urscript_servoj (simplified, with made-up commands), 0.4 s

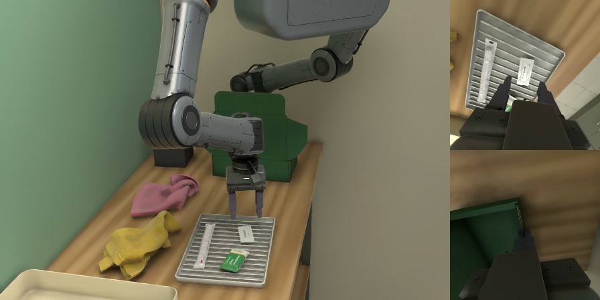R joints 23 -2 -17 53 -16 -75 -16, 518 -115 64, 0 0 -100, 74 -68 0, 3. L joints -35 29 -52 115 35 -68 0, 64 132 80, 0 1 -100, -40 -92 0, 56. Torso joints 714. Base. Camera -1026 727 778, 83 -41 -39, -46 -89 -3
right: servoj([0.3928, -0.0425, -0.2955, 0.9258, -0.2729, -1.3049, -0.2742])
right: rq_move(248)
left: servoj([-0.6192, 0.5093, -0.9059, 2.0054, 0.6106, -1.1917, 0.0057])
left: rq_move(103)
set_torso([0.714])
set_base([0.000, 0.000, 0.0000])

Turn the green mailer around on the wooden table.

right: servoj([0.3523, -0.0421, -0.2717, 0.9805, -0.2151, -1.3264, -0.2004])
right: rq_move(255)
